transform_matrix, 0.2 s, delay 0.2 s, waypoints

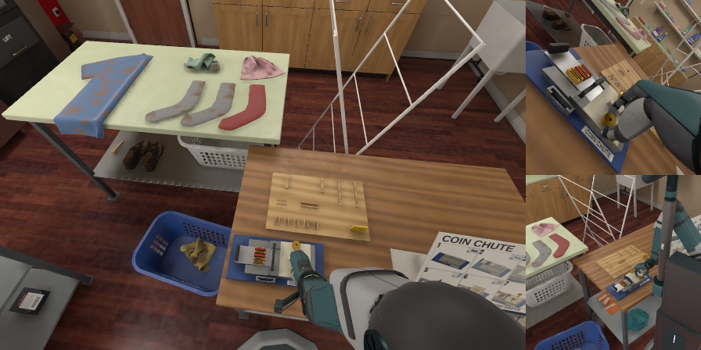R 60 404 70, 0 0 -100, 4 100 0, 18, tips 13 23 125, 17 67 126, 7 45 71. Base. Head 85 55. Camera -54 245 825, 5 57 -82, 100 -9 0
matrix: -0.999 0.043 -0.003 0.060 0.043 0.999 0.002 0.404 0.004 0.002 -1.000 0.070; gripper: 0.018; thumb: 0.013 0.023 0.125; index: 0.017 0.067 0.126; middle: 0.007 0.045 0.071
base: 0.000 0.000 0.000
head: 1.482 0.958

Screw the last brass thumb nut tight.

matrix: -0.999 0.035 0.000 0.060 0.035 0.999 0.002 0.404 0.000 0.002 -1.000 0.071; gripper: 0.003; thumb: -0.001 0.034 0.124; index: 0.030 0.056 0.125; middle: 0.007 0.044 0.071
head: 1.481 0.959
